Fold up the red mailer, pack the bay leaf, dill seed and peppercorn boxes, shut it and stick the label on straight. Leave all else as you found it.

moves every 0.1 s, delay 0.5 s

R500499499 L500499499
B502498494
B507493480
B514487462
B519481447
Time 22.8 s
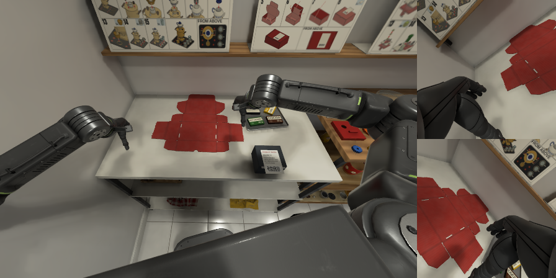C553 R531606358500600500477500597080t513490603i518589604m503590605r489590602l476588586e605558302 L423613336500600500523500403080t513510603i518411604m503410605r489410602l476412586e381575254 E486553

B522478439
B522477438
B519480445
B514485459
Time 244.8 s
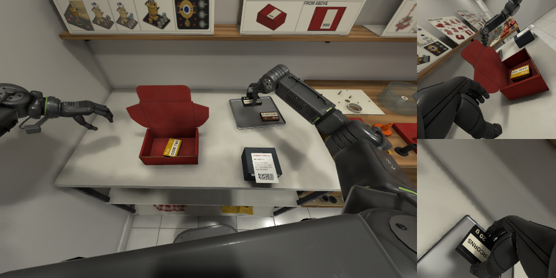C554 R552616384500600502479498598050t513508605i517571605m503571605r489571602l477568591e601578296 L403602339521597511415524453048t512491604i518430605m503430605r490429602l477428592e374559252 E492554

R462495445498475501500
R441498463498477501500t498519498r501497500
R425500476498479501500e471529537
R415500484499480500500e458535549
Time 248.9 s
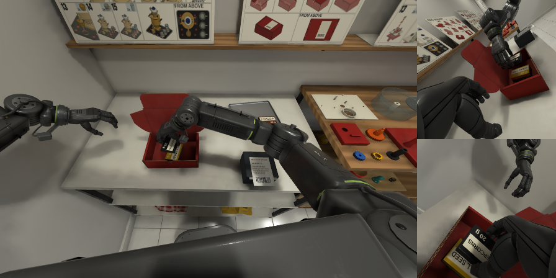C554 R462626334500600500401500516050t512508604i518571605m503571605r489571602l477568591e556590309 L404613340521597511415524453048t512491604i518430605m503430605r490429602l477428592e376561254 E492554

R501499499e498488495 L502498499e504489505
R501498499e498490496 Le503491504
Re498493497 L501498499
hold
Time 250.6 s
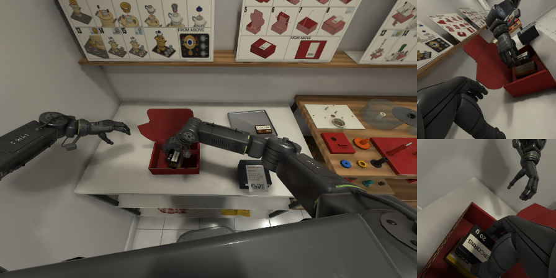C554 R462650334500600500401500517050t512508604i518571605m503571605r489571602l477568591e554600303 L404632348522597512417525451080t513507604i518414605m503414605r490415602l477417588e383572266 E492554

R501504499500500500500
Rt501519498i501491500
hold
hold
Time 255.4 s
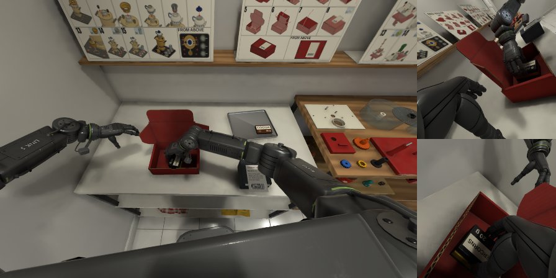C554 R462657334500600500401500517051t513507604i518571606m503571605r489571602l477568591e552602302 L411634344522597514419526448080t513510603i518411604m504410605r490410602l476412586e380572259 E492554

Rt500510500i500495500m500497500r500499500 Lt499495501i500505501m500506500r500506500l500504502
Rt499500500i500499500m500499500r500501500 Lt499489501i500511501m500512500r500511500l501508504
Rt500499500i500501500m500501500l500501500 Lt500487501i500514501m500512500r500512500l500508504
Rt500499500i500502500m500502500r500502500l500502500 Lt500488500i500512500m500512500r500512500l500506503
Rt500499500i500503500m500503500r500503500l500503500 Lt500489500i500511500m500512500r500512500l500507503
Rt500498500i500503500m500503500r500503500l500504500 Lt500488500i500511500m500512500r500512500l500509502
Rt500492500i500508500m500508500r500509500l500509499 Lt500487500i500512500m500512500r500512500l500511501
Rt500487500i500510500m500513500r500513500l500513496 Lt500496500i500504500m500505500r500506500l500510500
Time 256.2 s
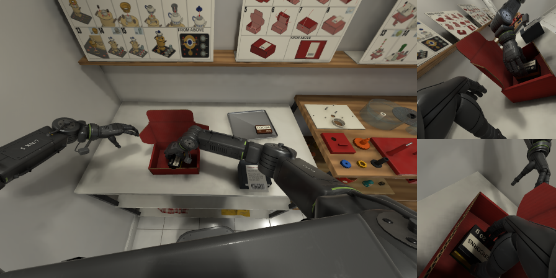C554 R462657334500600500401500517053t513506604i518571606m503571605r489571602l477568591e552602302 L411634344522597514419526448072t512503605i518419605m504418605r490418602l477417588e380572259 E492554

Rt500486499i500510499m500514500r500514500l500513495 Lt501489498i500506499m500503499r500505500l500509500
Ri500508498 Lt500500499i500503500m500502500r500502500l500501500
Rl499506497 Lt500497500i500504500m500504500r500503500l500504500
Lt500491499i500505499m500503500
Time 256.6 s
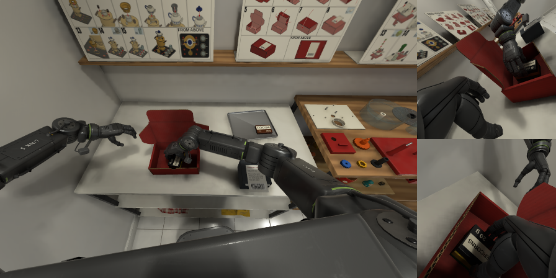C554 R462657334500600500401500517058t513504604i518575606m503574605r489574602l477572592e552602302 L411635344522597514419526448043t513489605i518433605m504433605r490433602l477427592e380572259 E492554

Ri500502500l499502499 Lt502473491i500514496m500507498
Lt500501500i500501500m499500500
Lt499508502i500496501m500500501
hold
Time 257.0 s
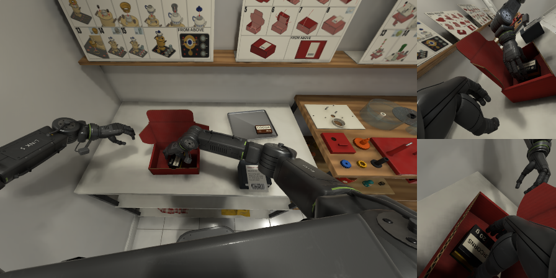C554 R462657334500600500401500517080t513490603i518587605m503589605r489589602l477585587e552602302 L411635344522597514419526448030t513481604i518440605m504438605r490439602l477436592e380572259 E492554

hold
hold
hold
hold
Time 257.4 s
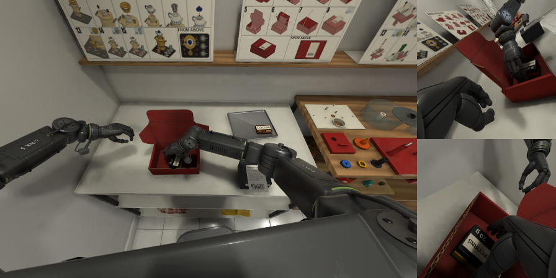C554 R462657334500600500401500517080t513489603i518590604m503589605r489590602l476588586e552602302 L411635344522597514419526448012t513469601i518447604m503442604r490440602l477439592e380572259 E492554

R501495499 L500499495
R502488499 L500498487
R505474499 L503496475500500501500
R509458499500501500500 L510495462499499502500
R520451498500503502500 L522494453498499504500
R537455497501506504500 L536494450496498506500
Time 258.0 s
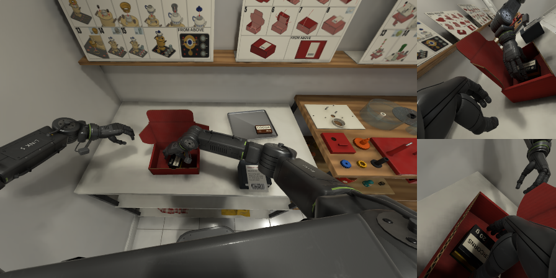C554 R462657334500600500401500517080t513489603i518589604m503589605r489590602l476588586e552602302 L411635344522597514419526448026t512480604i518442605m504441605r490440602l477439592e380572259 E492554

R555463497501508506500 L549495455495498507500
R568472497502510508500 L559497464494498508500
R575477498502511508500 L566501477494498508500
R577481499502511509500 L570504491494498507500
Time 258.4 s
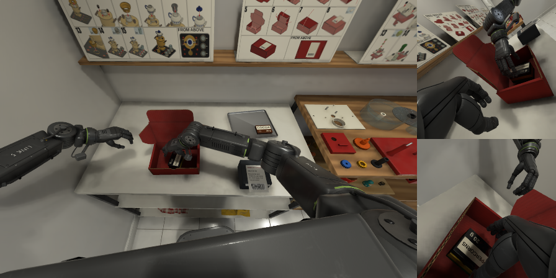C554 R464647334499600501402499518080t513489603i518589604m503589605r489590602l476588586e557600304 L413634335520597513419524447026t512480604i518442605m504441605r490440602l477439592e376568251 E492554

R578485502502512509500 L570507503496498505500
R578489506502513508500 L566508511
R576493512503514508500 L559508516501499499500
R572496518503514507500 L551507519504499495500
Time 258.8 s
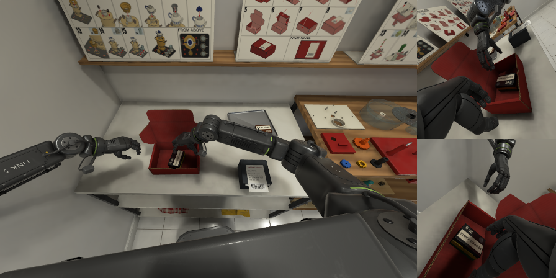C554 R481637333492600504404491527080t513489603i518589604m503589605r489590602l476588586e576598300 L428633323510599508418513444026t512480604i518442605m504441605r490440602l477439592e374564247 E492554

R560500529503512507500 L543508521506499491500
R542504542502510505500 L537509521507500490500
R525507549502507504500e497494509 L529515519507500490500
R512507547501505502500 L521522515506500492500e516528509
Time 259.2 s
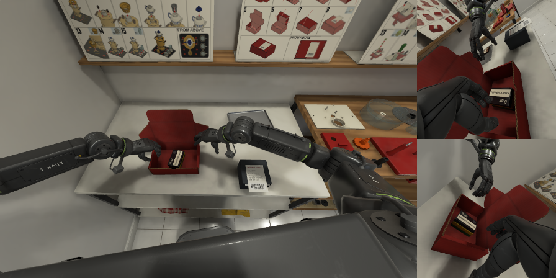C554 R504633335484598508410482539080t513489603i518589604m503589605r489590602l476588586e598593289 L448636325506600504419507442026t512480604i518442605m504441605r490440602l477439592e378567260 E492554

R505506535501503501500 L513529510e514532502
R502502521 L507533505503499497500
L502532501
L500527499
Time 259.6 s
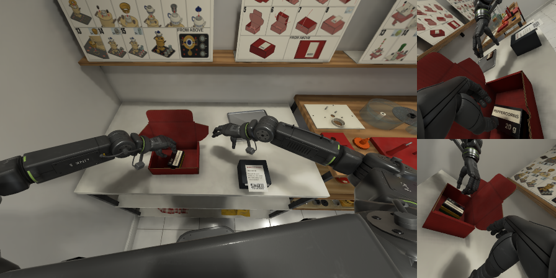C554 R518634346478597512416475548080t513489603i518589604m503589605r489590602l476588586e605589285 L460639332515598510420518443026t512480604i518442605m504441605r490440602l477439592e384573268 E492554

L500520499
L500514499
hold
L499505499
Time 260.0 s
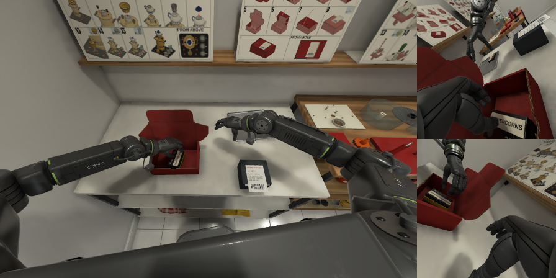C554 R520635355478597513418474550080t513489603i518589604m503589605r489590602l476588586e603589287 L464648334519597513421523443026t512480604i518442605m504441605r490440602l477439592e388582268 E492554

hold
L500504499
Lt500503501
Lt500504501
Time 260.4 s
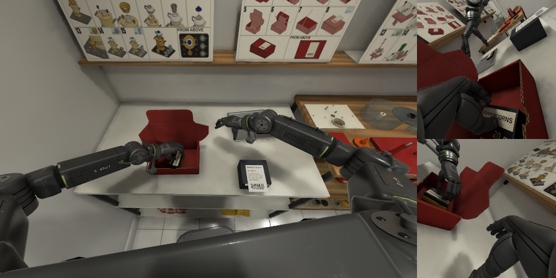C554 R520635355478597514418474550080t513489603i518589604m503589605r489590602l476588586e602589288 L464653335519597514421524443025t512479604i518442605m504441605r490440602l477439592e389584269 E492554

hold
Lt500505501
hold
R499500500 Lt499506501
hold
Lt499507501
R499500499
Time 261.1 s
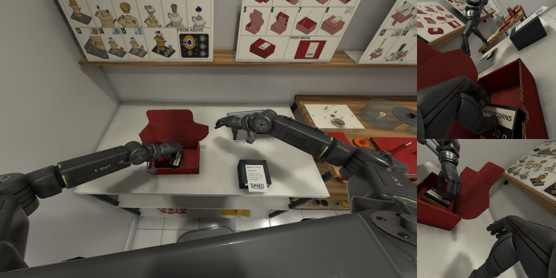C554 R520635356478597514418474550080t513489603i518589604m503589605r489590602l476588586e602589288 L464653335519597514421524443024t513478604i518442605m504441605r490440602l477439592e389584269 E492554

hold
Lt499507502
hold
Lt499508502
R495499498 Lt499508501
R490499497
R480499494
R473499493 Lt499509501
R472499493
R476499494
R485499492
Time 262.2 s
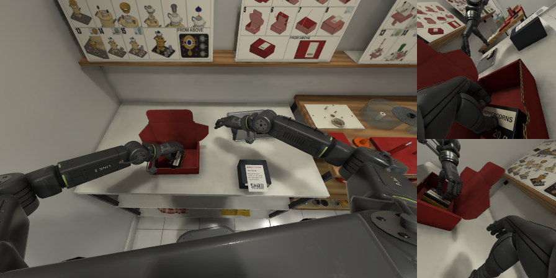C554 R519635355478597514418474550080t513489603i518589604m503589605r489590602l476588586e602589289 L464653335519597514421524443025t513479605i518442605m504441605r490440602l477439592e389584269 E492554

R492498488
R497498481 Lt498510500
R498498476
R494499471
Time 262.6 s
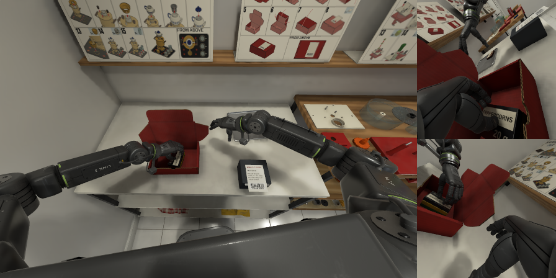C554 R512635354478597514418474550080t513489603i518589604m503589605r489590602l476588586e598592290 L464653335519597514421524443025t513479605i518442605m504441605r490440602l477439592e389584269 E492554

R490499467
R483499467500500500500
R478499470
R474500476
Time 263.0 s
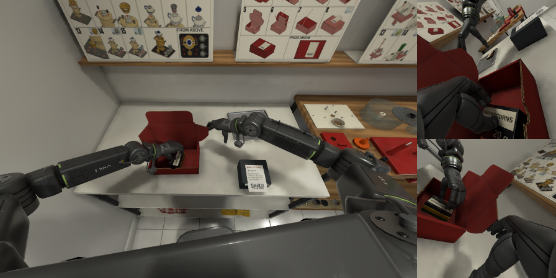C554 R509635350478597514418474551080t513489603i517589604m503589605r489590602l476588586e598593289 L464653335519597514421524443026t513480604i518442605m504441605r490440602l477439592e389584269 E492554

R472500483i502502499
R473499490 Lt499509502
R476498495i503503499
R483498498
